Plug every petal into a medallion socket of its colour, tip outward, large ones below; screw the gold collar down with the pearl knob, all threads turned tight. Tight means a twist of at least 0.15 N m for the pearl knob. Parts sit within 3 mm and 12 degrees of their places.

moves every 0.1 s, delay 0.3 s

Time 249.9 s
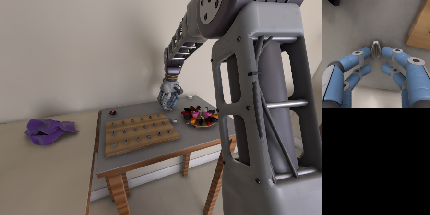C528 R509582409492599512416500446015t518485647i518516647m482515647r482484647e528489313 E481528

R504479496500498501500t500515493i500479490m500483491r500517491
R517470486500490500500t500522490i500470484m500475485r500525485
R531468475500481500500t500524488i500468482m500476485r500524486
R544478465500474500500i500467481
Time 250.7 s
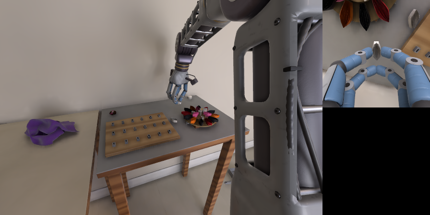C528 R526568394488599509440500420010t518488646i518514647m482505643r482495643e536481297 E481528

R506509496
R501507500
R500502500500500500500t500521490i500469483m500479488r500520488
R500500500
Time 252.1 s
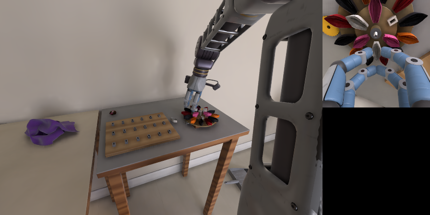C528 R533573387487599506456499410011t518488646i518514647m482505643r482495643e538480294 E481528

R500503500
hold
hold
Rt500510496i500484493m500489495r500510495
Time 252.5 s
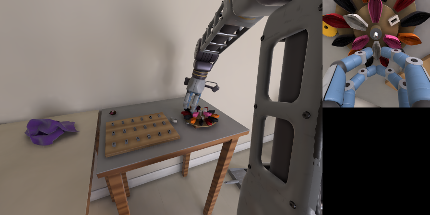C528 R533575387487599506456499410011t518488646i518514647m482505643r482495643e538480295 E481528

Rt500501500i500499500m500499500r500501500
Rt500499500i500501500m500501500r500499500
hold
Rt500500499i500500499m500500499r500500499
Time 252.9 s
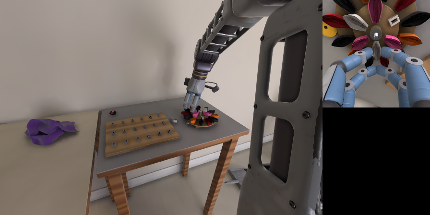C528 R533575387487599506456499410012t518487647i518515647m482505644r482494644e538480295 E481528

Rt500499500i500501500m500501500r500499500
Rt500496500i500504500m500503500r500497500
R500499500t500496500i500504500m500503500
R500491500i500504500
R499483499500503499500t500500499
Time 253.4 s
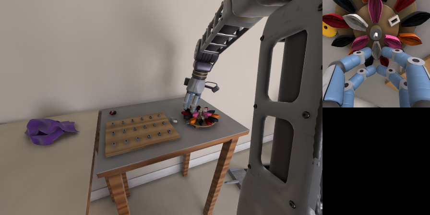C528 R533575387487599506456499410016t518485647i518517647m482507644r482492644e538480295 E481528

R495483495498513497500t500501500i500499500m500505501r500496501
R490488491495524495500i500498500m500507502r500494502
R485494487493535494500t500500501m500507502r500494502
R482497485491543494500t500499500m500505502r500495502
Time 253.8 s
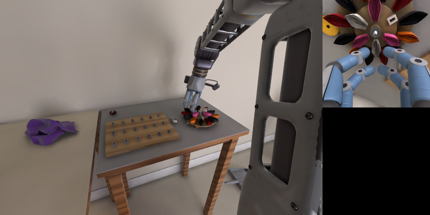C528 R533570386489599506449499414023t518482646i518521647m482511644r482489644e538480293 E481528

R480498485489548495500
R479498487487549496500
R479498488486549499500
R480500489486550502500
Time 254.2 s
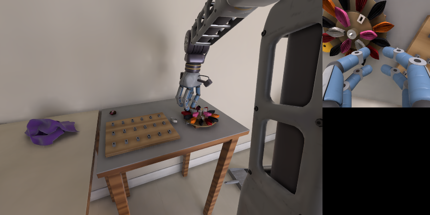C528 R527568381498600498414497450021t518482647i518519647m482517646r482483646e534480292 E481528

R482505490487549504500
R483512492488547505500r500499500
R487516494491538506500
R491517496494526505500
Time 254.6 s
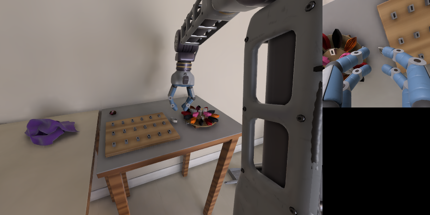C528 R517568375489597480405495530021t518481646i518519647m482518646r482482646e533481297 E481528

R496511498497514503500
hold
hold
R500502500500499500500t500498500i500501500m500502500r500498500
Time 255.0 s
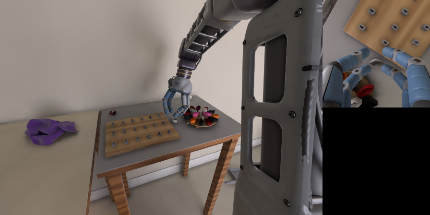C528 R512573373474594478424494565021t518481646i518519647m482518646r482482646e534482299 E481528

R500504500500498500500t500495500i500505500m500506500r500495500
R500507500t500492500i500508500m500509500r500492500
R500508499500498500500t500493500i500508500m500508500r500492500
R500511499
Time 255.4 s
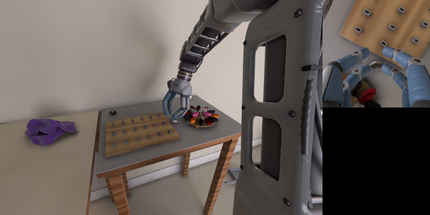C528 R512575373473594478425494566024t518479646i518520647m482520647r482480646e534482299 E481528

R500512500500499500500t500498500m500503500
R500511501500499500500
R500508500
hold
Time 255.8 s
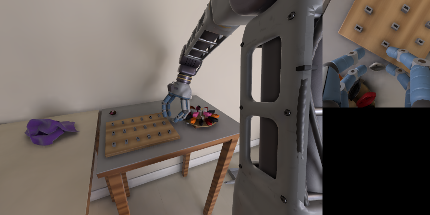C528 R512579373474594477424494564039t518473647i518527647m482527647r482472646e534483301 E481528

R500501500
hold
hold
Rt500503500i500496500m500496500r500503500
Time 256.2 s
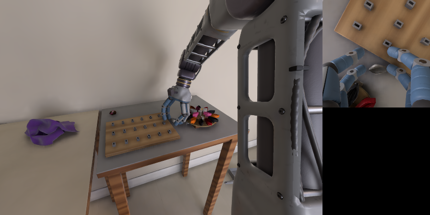C528 R512581373474594477423494564040t518472647i518528647m482528647r482472646e534483302 E481528

Rt500505500i500495500m500495500r500505500
Ri500495500m500495500
Rt500504500i500496500m500495500r500505500
Rt500502499i500496499m500496499r500503499
Rt500502499i500496498m500495498r500504498
hold
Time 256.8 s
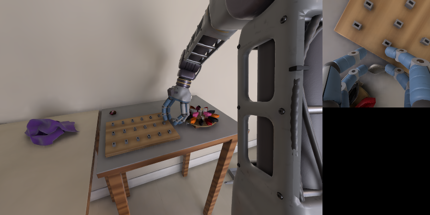C528 R512581373474594477423494564027t518478646i518521646m482523647r482476647e534483302 E481528

R500499500i500498499m500496499r500504499
R500490501i500499500
R500480506
R499479522500501500500
R497486540500502500500
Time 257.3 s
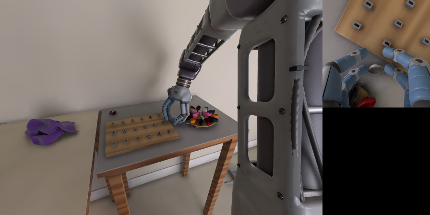C528 R512578373474594477423494564023t518479646i518519645m482523646r482476646e534483301 E481528

R496500549500502500500
R496511548500502500500
R497517532500502500500
R499517514
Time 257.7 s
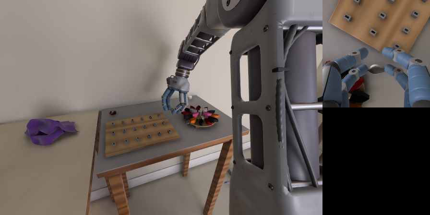C528 R511575390474594478425494565023t518479646i518518645m482523646r482476646e534487311 E481528

R500512503
R500509501
hold
hold
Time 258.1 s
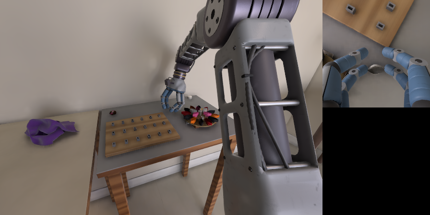C528 R511580396473594478426495567023t518479646i518518645m482523646r482476646e533493320 E481528

hold
hold
Rt500499500i500501500m500497499r500503499
Rt500496501i500505501m500501500r500499500
Rt500492501i500510501m500505500r500496500
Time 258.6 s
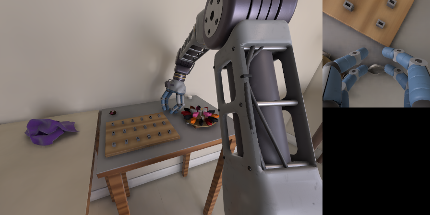C528 R511581396473594478426494566023t518479646i518518645m482523646r482476646e533493321 E481528

Rt500492500i500510501m500507500r500494500
Rt500495500
R500499500
R500492500m500501500
R500485500500501500500
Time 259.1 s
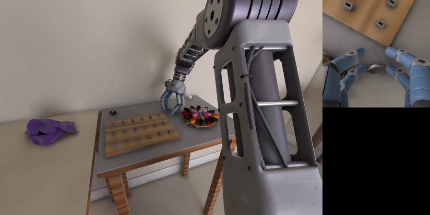C528 R511581396473594478426494566041t518471646i518528646m482529646r482471646e533493321 E481528

R502485499501507499500
R504490499503515496500
R506493499504527492500
R507496498505538489500
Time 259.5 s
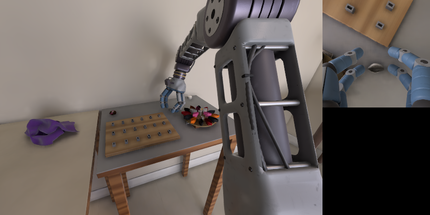C528 R511577396473594480428494569043t518470646i518529646m482530646r482470646e533492318 E481528

R507497498505544487500
R506497498503545486500
R504497499500546486500
R503498499498546486500
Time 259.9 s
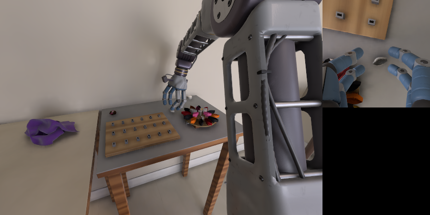C528 R514575396482598497470497595043t518470646i518529646m482530646r482470646e533486308 E481528

R502499501496545487500
R501499502494543488500
R500501501494534491500
R500503501496522494500
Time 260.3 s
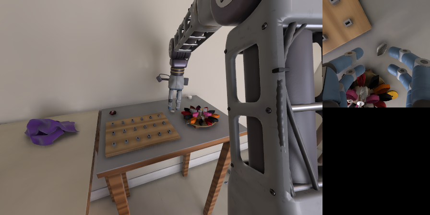C528 R516574396503600499536499593043t518470646i518529646m482530646r482470646e529485307 E481528

R501502501498511497500
hold
R500500500
hold
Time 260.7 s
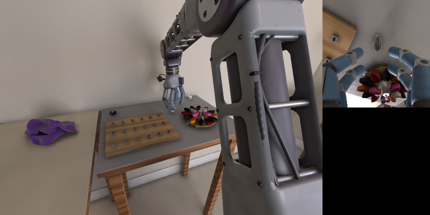C528 R516574396511599490566500575043t518470646i518529646m482530646r482470646e527489313 E481528

R500501500t500501500i500499500m500499500r500501500
R500505500500501500500t500504500i500496500m500495500r500504500
R500511499
R500514499500501500500t500504500i500496500m500495500r500504500
R500514500500501500500t500504500i500496500m500496500r500504500
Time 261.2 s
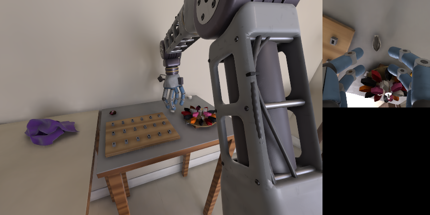C528 R517575396511599490567500575042t518471646i518529646m482530646r482470646e527489313 E481528

R500512501t500504500i500496500m500496500r500504500
R500508500t500503500r500504500
R500504500t500501500i500498500m500497500r500502500
Rt500503499i500495499m500495499r500504499
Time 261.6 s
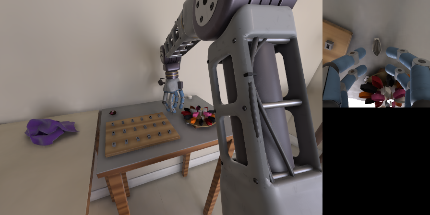C528 R517581396511599490568500573030t518477646i518523646m482523646r482476646e527490314 E481528

Rt500501500i500499500m500499500r500501500
Rt500502499i500496499m500496499r500504499
Rt500499501i500500501m500500501r500499501
Rt500503501i500497501m500497501r500503501
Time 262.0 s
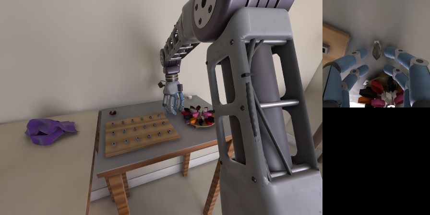C528 R517582396511599490568500573025t518479646i518520646m482520646r482479646e526490315 E481528

Ri500497501m500497501r500503501
Rt500504500i500496500m500495500r500504500
Rt500505500i500495500m500494500r500505500
Rt500505500i500495500m500494500r500505500
R500498500t500502500i500498500m500495500r500505500
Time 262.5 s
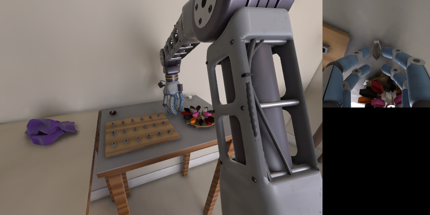C528 R517582396511599490568500573017t518483647i518516647m482515647r482483647e526490315 E481528

R500491499t500499500i500500499r500505500
R502483497500502500500t500506498i500491497m500493497r500506498
R511471490500508500500t500516493i500478490m500482490r500517491
R522464481499516500500t500524488i500468483m500472483r500527484
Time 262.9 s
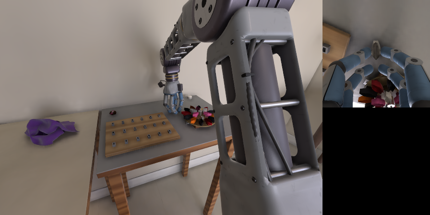C528 R517579396511599490568500573015t518484647i518515647m482510647r482488647e527489314 E481528

R533470471499524500500t500525487i500467481m500474483r500526484
R541483464499530500500t500523488m500476485
R545492461499533500500t500523488i500467481m500476485
R543498462499533500500
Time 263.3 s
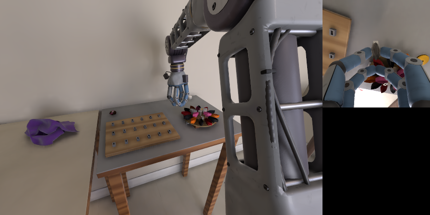C528 R525568388509599487582500557011t518487646i518513646m482503643r482493644e531484305 E481528

R534506470499526500500
R524511479500518500500
R513513489499510499500
R505511496
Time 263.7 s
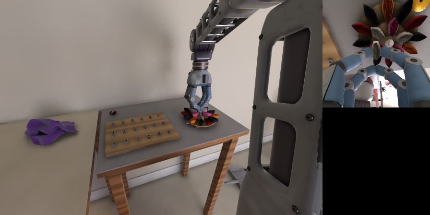C528 R543568372501599484599501512010t518487646i518513646m482503643r482493644e538479292 E481528

R500508500
hold
hold
hold
